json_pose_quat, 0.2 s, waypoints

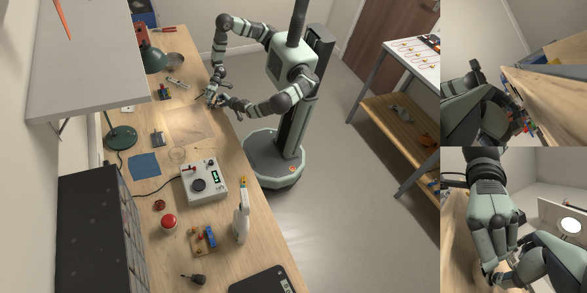R 509 28 46, 52 48 -71, 38 61 69, 37, tips 15 6 105, 13 76 106, 5 37 63, -8 34 56. L 475 25 26, 86 -32 -40, 35 94 0, 0, tips 14 -32 90, 16 -44 92, 5 -37 55, -9 -35 48. Base. Camera 832 1123 1115, -21 -58 -79, -95 32 2
{"right": {"position": [0.509, 0.028, 0.046], "rotation": [0.185, 0.289, 0.878, 0.335], "gripper": 0.037, "thumb": [0.015, 0.006, 0.105], "index": [0.013, 0.076, 0.106], "middle": [0.005, 0.037, 0.063], "ring": [-0.008, 0.034, 0.056]}, "left": {"position": [0.475, 0.025, 0.026], "rotation": [0.539, 0.147, 0.824, -0.097], "gripper": 0.000, "thumb": [0.014, -0.032, 0.090], "index": [0.016, -0.044, 0.092], "middle": [0.005, -0.037, 0.055], "ring": [-0.009, -0.035, 0.048]}, "base": [0.000, 0.000, 0.000]}

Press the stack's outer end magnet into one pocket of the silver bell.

{"right": {"position": [0.510, 0.027, 0.044], "rotation": [0.185, 0.289, 0.878, 0.334], "gripper": 0.045, "thumb": [0.014, -0.002, 0.103], "index": [0.012, 0.076, 0.105]}, "left": {"position": [0.476, 0.025, 0.025], "thumb": [0.015, -0.036, 0.089], "index": [0.016, -0.039, 0.089], "ring": [-0.009, -0.036, 0.048]}}
